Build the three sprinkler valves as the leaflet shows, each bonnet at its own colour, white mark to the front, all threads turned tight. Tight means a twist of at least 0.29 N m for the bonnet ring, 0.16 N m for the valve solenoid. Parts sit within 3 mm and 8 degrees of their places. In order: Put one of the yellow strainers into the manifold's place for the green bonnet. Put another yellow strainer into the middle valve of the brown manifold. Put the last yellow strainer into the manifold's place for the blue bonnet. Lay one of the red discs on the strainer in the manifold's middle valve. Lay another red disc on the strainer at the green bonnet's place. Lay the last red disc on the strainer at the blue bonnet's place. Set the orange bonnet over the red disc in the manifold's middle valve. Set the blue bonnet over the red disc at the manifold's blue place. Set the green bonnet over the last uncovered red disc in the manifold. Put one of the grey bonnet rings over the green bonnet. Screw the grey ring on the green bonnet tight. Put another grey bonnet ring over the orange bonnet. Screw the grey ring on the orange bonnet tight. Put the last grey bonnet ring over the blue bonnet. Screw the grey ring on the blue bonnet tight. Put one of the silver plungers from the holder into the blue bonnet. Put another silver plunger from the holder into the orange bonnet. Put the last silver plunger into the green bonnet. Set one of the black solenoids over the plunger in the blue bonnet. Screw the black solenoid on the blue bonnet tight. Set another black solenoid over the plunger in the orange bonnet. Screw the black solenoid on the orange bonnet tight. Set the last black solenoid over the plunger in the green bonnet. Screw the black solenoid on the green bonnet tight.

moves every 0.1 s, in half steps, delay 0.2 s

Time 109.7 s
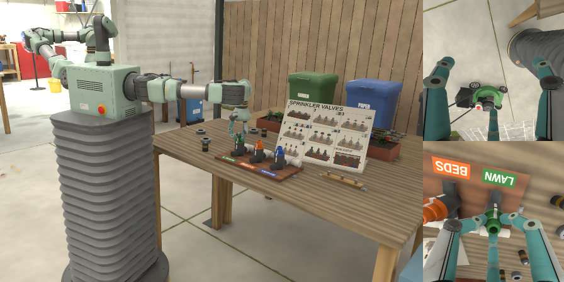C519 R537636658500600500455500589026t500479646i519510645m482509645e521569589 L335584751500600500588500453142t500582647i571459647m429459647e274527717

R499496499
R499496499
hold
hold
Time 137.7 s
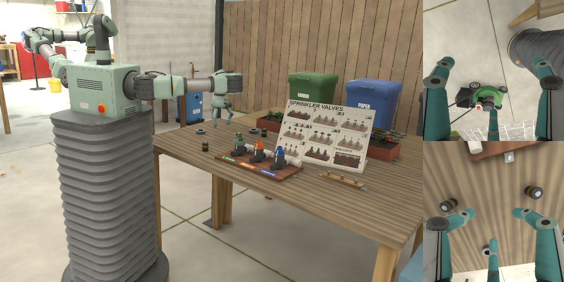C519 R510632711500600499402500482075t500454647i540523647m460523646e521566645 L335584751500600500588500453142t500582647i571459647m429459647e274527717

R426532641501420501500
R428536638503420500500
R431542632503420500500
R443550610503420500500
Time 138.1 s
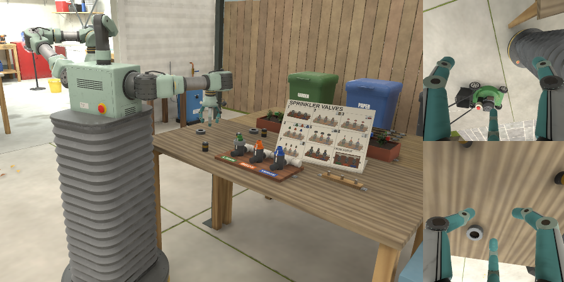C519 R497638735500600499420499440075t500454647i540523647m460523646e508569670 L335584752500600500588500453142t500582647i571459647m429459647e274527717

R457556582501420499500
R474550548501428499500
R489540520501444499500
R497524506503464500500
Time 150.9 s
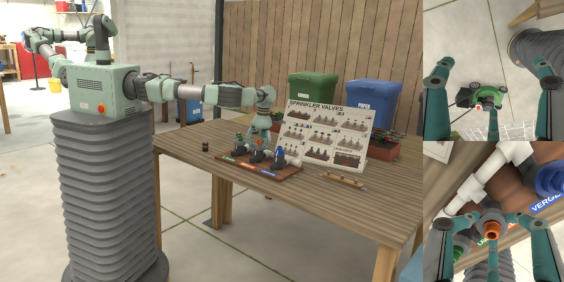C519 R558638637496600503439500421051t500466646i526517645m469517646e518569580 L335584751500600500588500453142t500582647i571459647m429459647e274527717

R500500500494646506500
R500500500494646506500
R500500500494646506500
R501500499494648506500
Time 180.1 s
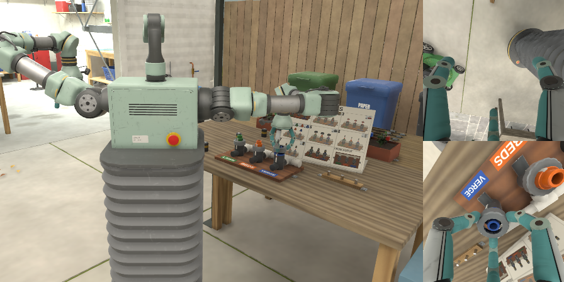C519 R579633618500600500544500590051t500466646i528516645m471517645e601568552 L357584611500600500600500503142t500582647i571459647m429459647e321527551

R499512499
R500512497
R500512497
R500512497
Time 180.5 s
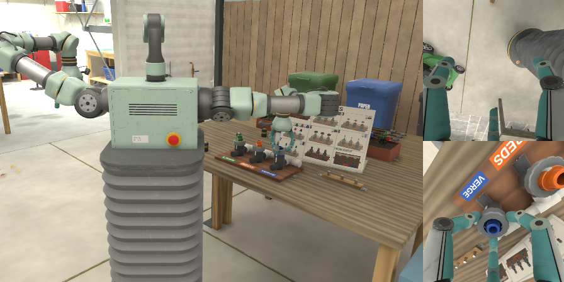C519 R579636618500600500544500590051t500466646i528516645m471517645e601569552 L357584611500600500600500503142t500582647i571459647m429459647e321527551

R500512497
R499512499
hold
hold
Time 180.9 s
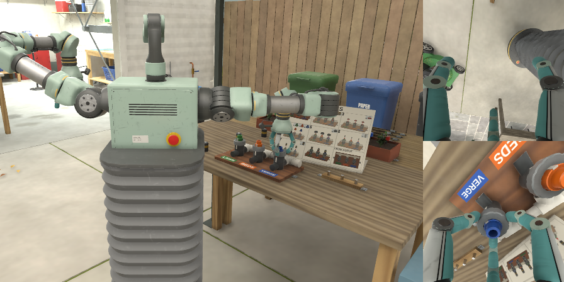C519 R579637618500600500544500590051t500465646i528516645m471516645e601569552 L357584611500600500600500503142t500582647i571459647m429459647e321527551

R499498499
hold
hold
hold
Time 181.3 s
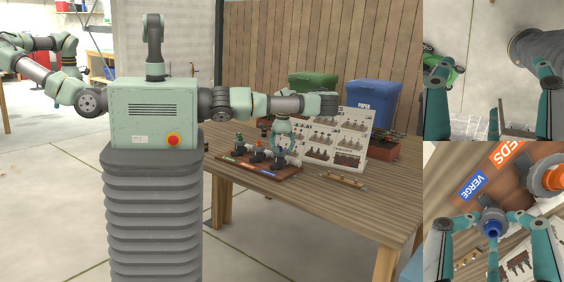C519 R579637618500600500544500590051t500465646i528516645m471516645e601569552 L357584611500600500600500503142t500582647i571459647m429459647e321527551

hold
hold
R497500497500546500500
R497500497500594500500
R497500497500632500500
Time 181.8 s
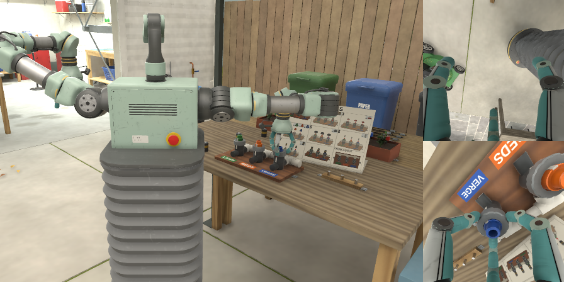C519 R579637618500600500544500590051t500465646i528516645m471516645e601569552 L357584611500600500600500503142t500582647i571459647m429459647e321527551

R497500497500644500500
R497500497500648500500
R497500497500648500500
R496500499500648500500
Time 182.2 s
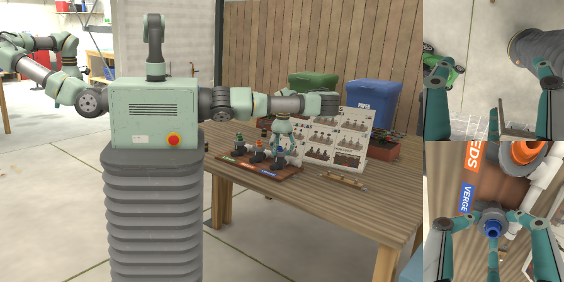C519 R579637618500600500592500540051t500465646i528516645m471517645e601569552 L357584611500600500600500503142t500582647i571459647m429459647e321527551

R496500499500648500500
R496500499500648500500
R496500499501648501500
R497500500501648501500
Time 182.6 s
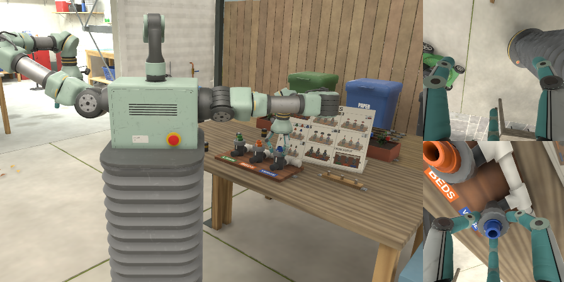C519 R579637618500600500590500457051t500466645i529516646m471517645e601569552 L357584611500600500600500503142t500582647i571459647m429459647e321527551

R497500500501648501500
R497500500499648501500
R497500500499648501500
R497500500500648500500
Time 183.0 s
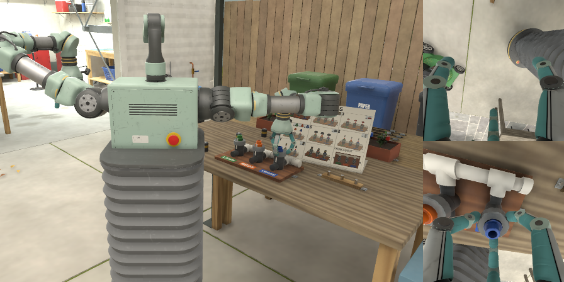C519 R579638618500600500528500404051t500466645i529516646m471517645e601569552 L357584611500600500600500503142t500582647i571459647m429459647e321527551

R497500500500648500500
R497500500500648500500
R497500500500648500500
R499500501500648500500
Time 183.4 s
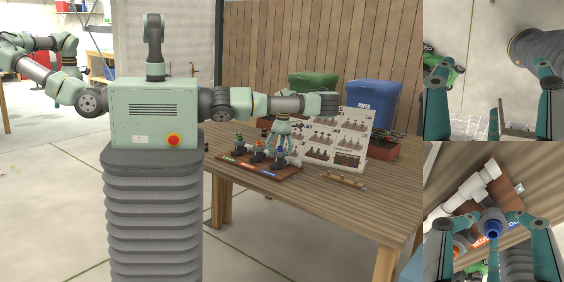C519 R579638618500600500447500415051t500466645i529516646m471517645e601569552 L357584611500600500600500503142t500582647i571459647m429459647e321527551

R499500501500640500500t500516495i480490493m519487492
R500500500500596500500t500506498i493496498m507495498
R500500500500538500500t500499500i500501500m499500500
R499500499501462501500t500498500i501501500m498501500
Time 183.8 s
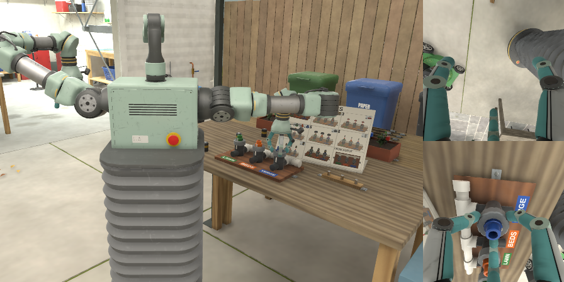C519 R579638618500600500402500481051t500465646i529516646m471517645e601569552 L357584611500600500600500503142t500582647i571459647m429459647e321527551

R499500499501404501500t500497500i502502500m497501500
R499498499503368500500t500497500i502501500m497502500
R500496497501356499500i502500500
R500496497501352499500t500500499
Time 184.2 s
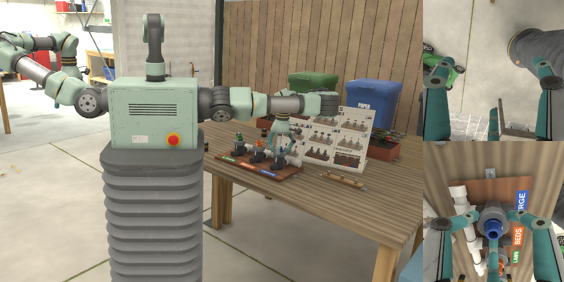C519 R578638618499600500408499461058t500462646i532518646m469518645e601569552 L357584611500600500600500503142t500582647i571459647m429459647e321527551

R500496497500350500500t500501500
R500498497500350500500t500500501i502501500m499501500
R500498497500350500500
R500498497503352500500t500499501i502502500m498501501
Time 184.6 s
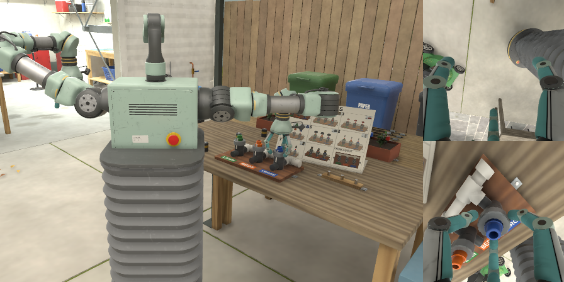C519 R579638618500600500469500405060t500461645i533518646m467519646e601569552 L357584611500600500600500503142t500582647i571459647m429459647e321527551

R500498497503352500500t500499500
R500496497501352501500t500499500
R499498496500350500500t500499500
R497498497500350500500
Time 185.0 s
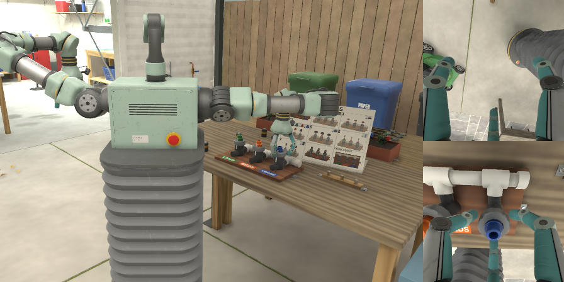C519 R579638618500600500551501414064t500460646i535520646m465521646e601568552 L357584611500600500600500503142t500582647i571459647m429459647e321527551

R499498499501350499500
R499496499501350499500
R500496497501350499500
R500498497500350500500
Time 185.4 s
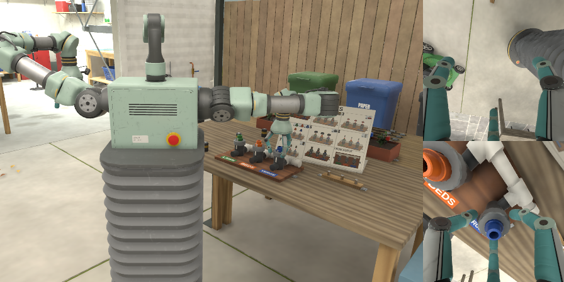C519 R578638618500600500599500483065t500460646i535520646m465521646e601569552 L357584611500600500600500503142t500582647i571459647m429459647e321527551

R500498497500354500500
R500498497500372500500
R500498497500394500500t500504500i497498500m503498500
R500498497500428500500t500510500i491495500m509494500
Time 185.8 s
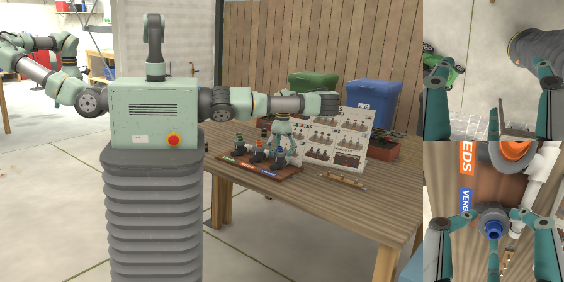C519 R579638618500600500577500563065t500460646i535520646m465521646e601569552 L357584611500600500600500503142t500582647i571459647m429459647e321527551

R500498497500456500500t500506499i493496499m507495499
Rt500502500i499500500m502499500
R499498496500492500500t500506498i493496498m508496497
Rt500516495i482489493m520490492
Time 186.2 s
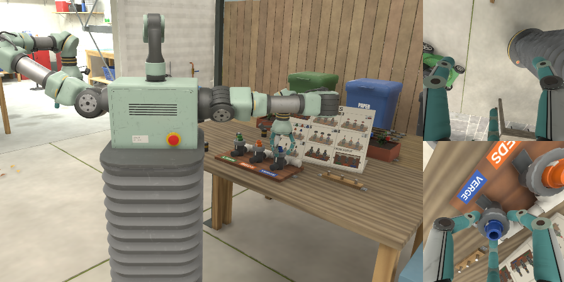C519 R579638618500600500545500589055t500465646i531518646m469517647e601568552 L357584611500600500600500503142t500582647i571459647m429459647e321527551

Rt500524491i471482486m530484486
R499496499t500523491i471482486m531484486
Rm530484486
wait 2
R499496499500546500500
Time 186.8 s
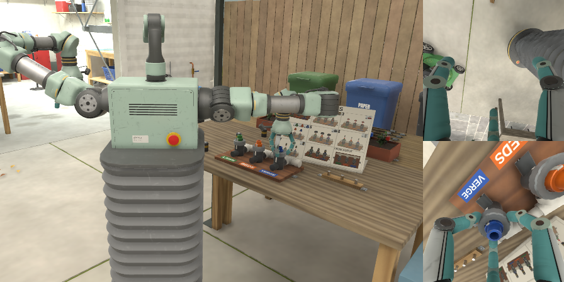C519 R579638618500600500544500590051t500468646i530517646m470517646e601569552 L357584611500600500600500503142t500582647i571459647m429459647e321527551

R499496499500592500500
R499496499500628500500
R499496499500638500500
R500496497500642500500
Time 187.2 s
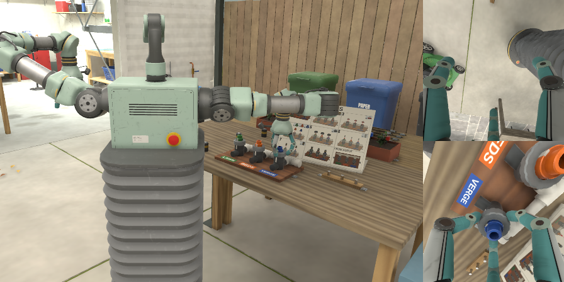C519 R579638618500600500575500566051t500467646i530517646m471517646e601569552 L357584611500600500600500503142t500582647i571459647m429459647e321527551

R500496497500644500500
R500496497500644500500
R499496496500642500500
R499496496500642500500
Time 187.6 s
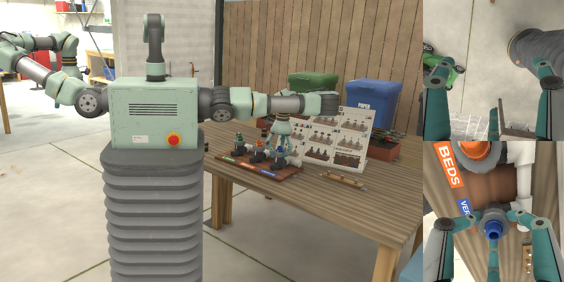C519 R579638618500600500600500490051t500467646i530516646m471517646e601568552 L357584611500600500600500503142t500582647i571459647m429459647e321527551

R499496496500642500500
R499496496500644500500i470485486
R499496496499644501500
R499496496499644501500
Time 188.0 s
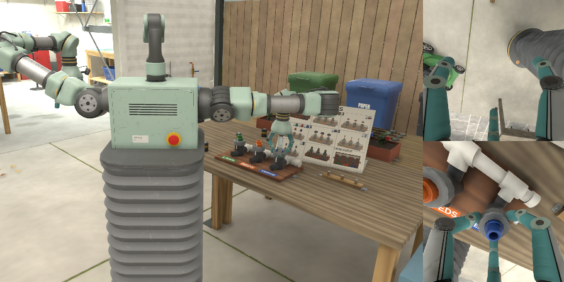C519 R579639618500600501561501421051t500467646i531516646m471517646e601568552 L357584611500600500600500503142t500582647i571459647m429459647e321527551

R499496496499642501500
R499496496497642500500
R499496496497642500500
R497498494499644501500
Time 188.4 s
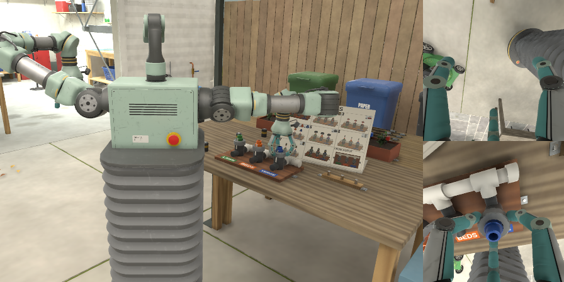C519 R579639618500600501484500401051t500467646i530516646m471517646e601568552 L358584611500600500600500503142t500582647i571459647m429459647e321527551

R497498494500644500500
R497496494500642500500
R496496496499634501500t500517494i477489491m523488491
R496496496499592501500t500506499i492496498m508496498
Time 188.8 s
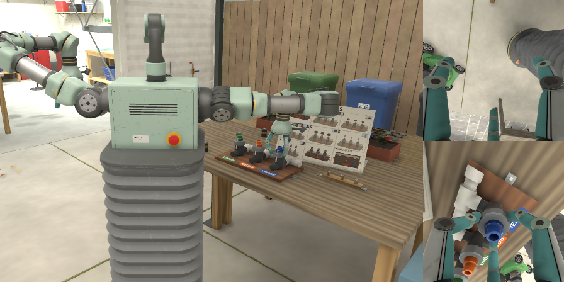C519 R579639618500600501416500445051t500467646i530516646m471517646e601568552 L358584611500600500600500503142t500582647i571459647m429459647e321527551

R496496496500536500500t500499500i501500500m500501500
R496496496500460500500t500498500i502501500m499501500
R497498497500404500500t500497500i503502500m498502500
R497498497500368500500t500497500i503502500m497502500
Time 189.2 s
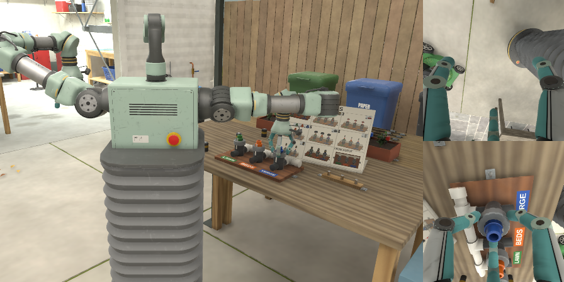C519 R579639618500600500403500475055t500464646i532517646m469517646e601568552 L358584611500600500600500503142t500582647i571459647m429459647e321527551

R499498499500354500500i502501500
R499498499500350500500
R501498499501350501500
R500498497501350501500i500501500
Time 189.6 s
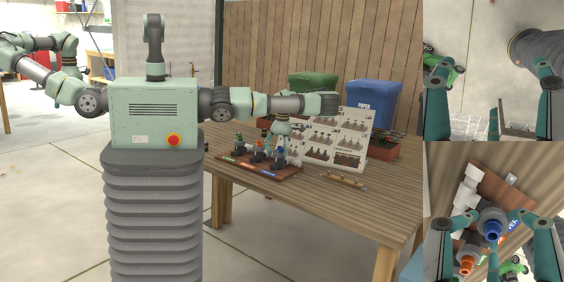C519 R578639618500600500450500414061t500462646i534518646m466519646e601569552 L357584611500600500600500503142t500582647i571459647m429459647e321527551

R500498497503350500500t500499500i501501500m499501500
R500496497501350499500
R500496497501352499500t500498500
R500498497500352500500
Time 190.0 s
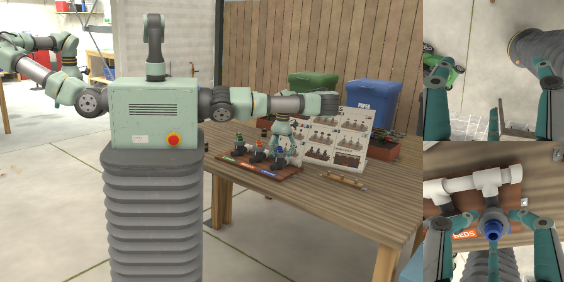C519 R579639618500600500533500406063t500461646i534519646m466520646e601568552 L357584611500600500600500503142t500582647i571459647m429459647e321527551

R499498499500350500500i500501500
R499498499500350500500
R499496499503350500500
R500498497501350501500
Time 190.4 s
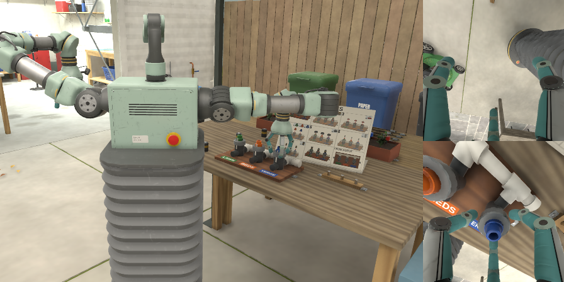C519 R579639618500600500593500464064t500460646i535520646m465520646e601569552 L357584611500600500600500503142t500582647i571459647m429459647e321527551

R500498497501350501500
R500498497500350500500
R499498499501354499500
R500496500501372499500
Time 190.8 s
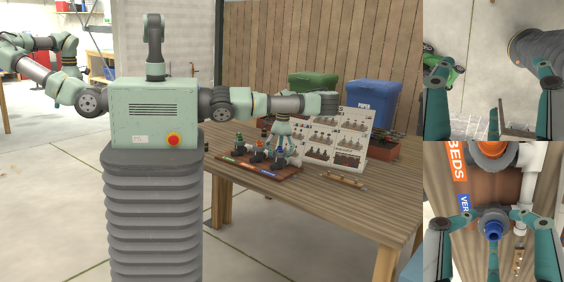C519 R579639618499600500588500547064t500460646i534520646m465520646e601569552 L357584611500600500600500503142t500582647i571459647m429459647e321527551

R500498497500394500500t500504500i497498500m503498500
R500498497500428500500t500508500i494497500m506496500
R500498497500456500500t500506499i492495499m508495498
Rt500502500i499499500m502499500
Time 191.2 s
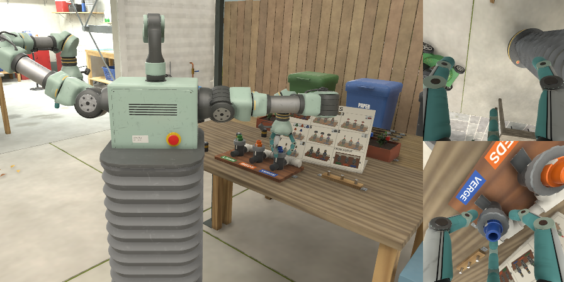C519 R579639618500600500541500591059t500463646i532519646m467519646e601569552 L357584611500600500600500503142t500582647i571459647m429459647e321527551

R500496497500492500500t500502500i498499500m504499500
Rt500512497i487492496m515492496
Rt500521493i476486490m526486489
Rt500525490i471483486m530483485
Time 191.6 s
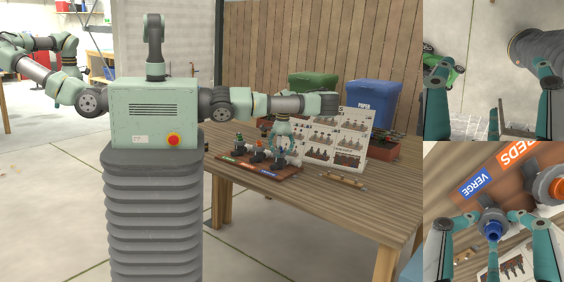C519 R579639618500600500532500595053t500466646i529517646m469517647e601569552 L357584611500600500600500503142t500582647i571459647m429459647e321527551

hold
R499496499500522500500
R499496499500564500500t500523491
R499498499500602500500
R500498497500624500500
R500498497500632500500
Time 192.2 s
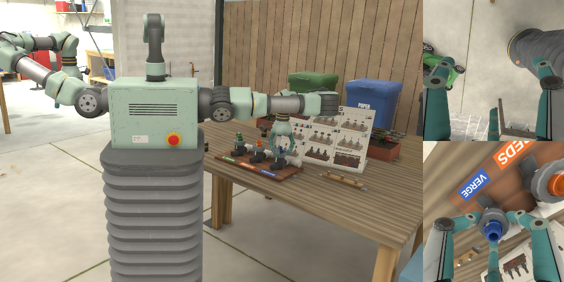C519 R579639618500600500550500587051t500466646i529516646m470517646e601569552 L357584611500600500600500503142t500582647i571459647m429459647e321527551

R500496497500634500500
R499496499500634500500
R499498499500634500500
R499498499500632500500m528482485
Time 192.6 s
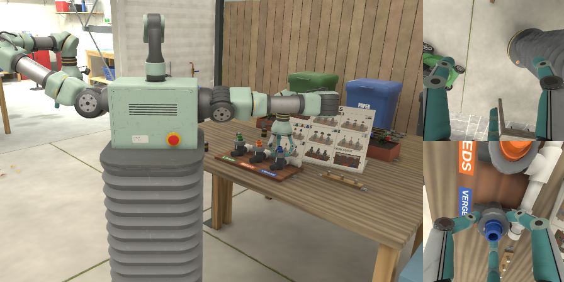C519 R579639618500600500596500529051t500467646i529516646m470518646e601569552 L357584611500600500600500503142t500582647i571459647m429459647e321527551

R499498499500632500500
R497496497499632501500
R497496497499634501500
R497496497499634501500
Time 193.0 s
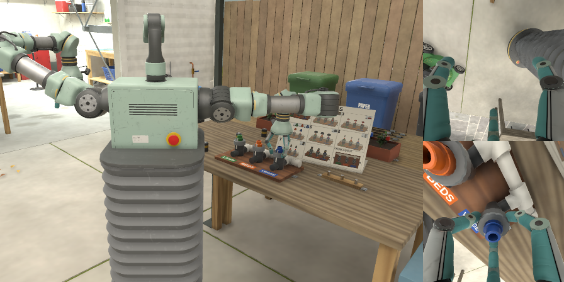C519 R579639618500600501589500455051t500467646i529517646m470517646e601569552 L357584611500600500600500503142t500582647i571459647m429459647e321527551

R497496497500634500500
R497496497500634500500
R497496497500634500500
R499496499500634500500i472485486m528481485
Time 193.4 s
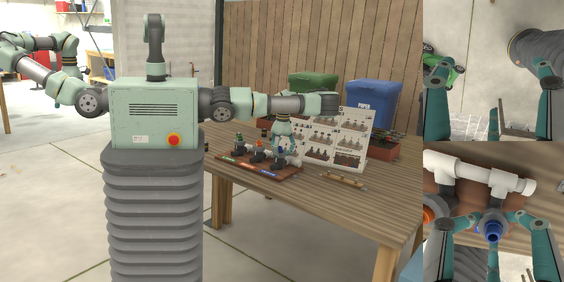C519 R579639618500600500533500406051t500467646i529517646m470517646e601569552 L358584611500600500600500503142t500582647i571459647m429459647e321527551

R499496499499632501500
R499496499499632501500
R499496499500634500500
R499496499500634500500
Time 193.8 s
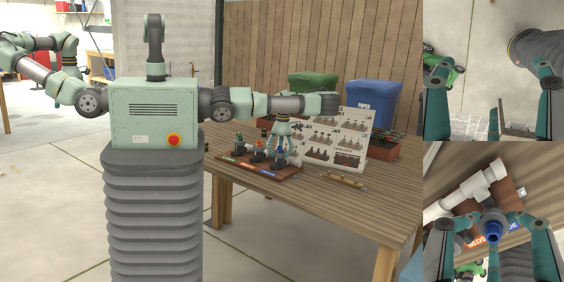C519 R579639618500600500458500409051t500467646i529517646m470517646e601569552 L358584611500600500600500503142t500582647i571459647m429459647e321527551

R499496499500634500500
R499496499500622500500
R499496499500602500500
R499496499500582500500
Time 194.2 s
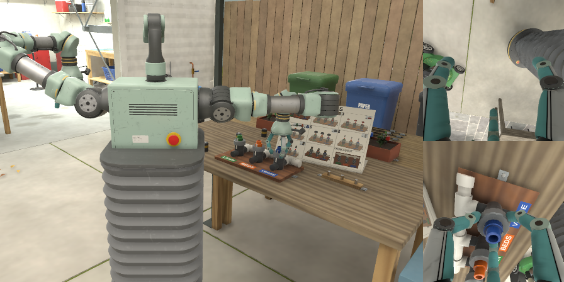C519 R579639618500600500407500464051t500467646i529517646m470517646e601569552 L357584611500600500600500503142t500582647i571459647m429459647e321527551

R499496499500566500500
R499496499500556500500
R499496499500548500500
R499496499501546501500
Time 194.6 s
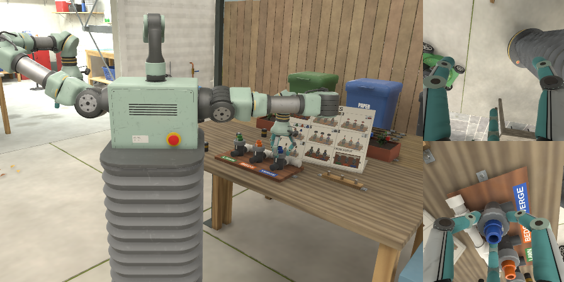C519 R579640618500600500401500511051t500467646i529517646m470517646e601569552 L357584611500600500600500503142t500582647i571459647m429459647e321527551

R499496499501544501500
R499496499500542500500
R499496499500540500500
R499496499500538500500i471486486m527480486
